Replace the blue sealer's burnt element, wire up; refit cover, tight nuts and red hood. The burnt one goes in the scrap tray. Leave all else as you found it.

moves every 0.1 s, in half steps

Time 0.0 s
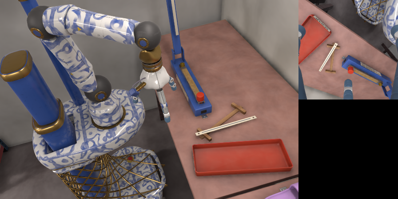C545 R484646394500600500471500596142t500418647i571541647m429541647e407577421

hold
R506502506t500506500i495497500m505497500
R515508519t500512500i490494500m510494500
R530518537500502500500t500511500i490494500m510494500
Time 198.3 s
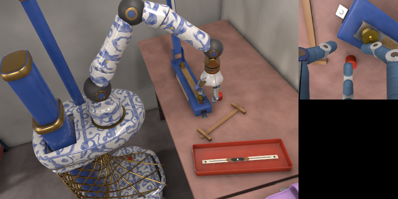C545 R538698444500600500480500598043t500470646i522518646m475514646e470592452

R494502467i497493499
R479502476i502495500
R471502484i506497502
R469502499i509499502
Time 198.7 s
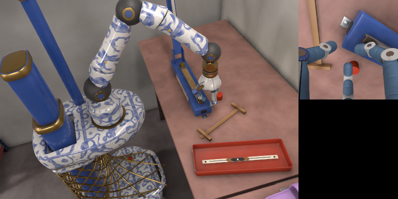C545 R534698439500600500480500598038t500470646i519510644m475514646e468590450

R469502514i510502503
R477500525i509505503
R488500528i508505503
R497500523i504508502
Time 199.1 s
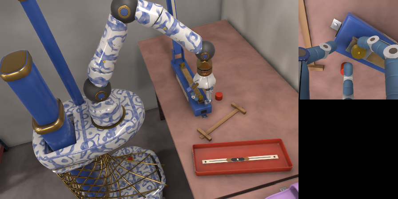C545 R530699443500600500479500598045t500470646i531509647m475514646e465588450

Ri500508501
Ri498507500
Ri497504500
Ri496503500
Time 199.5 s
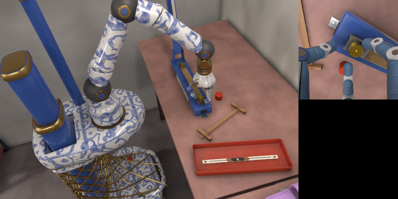C545 R530699444500600500479500598047t500470646i530517648m475514646e464588451

Ri495502499
Ri495500499
R500502500i495499499
Ri495498499
Ri494498499
Ri494497499
hold
R499500501t500504500i498498499m504498500
R491500503i499498499
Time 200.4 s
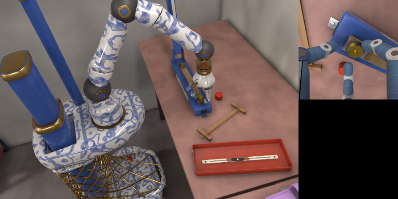C545 R529699444500600500479500598043t500472646i528517647m476514646e464588451

R484500504t500504500
R483500505t500504501m504498501
R487498504t500504500
R493500501t500505500m504498500
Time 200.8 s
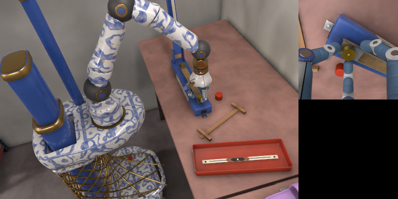C545 R526699445500600500479500598036t500477647i527516646m480512647e462587451

Rt500505500m505497500
Rt500505500m505497499
Rt500505500m501500500
Rt500502499i497499499m504498498
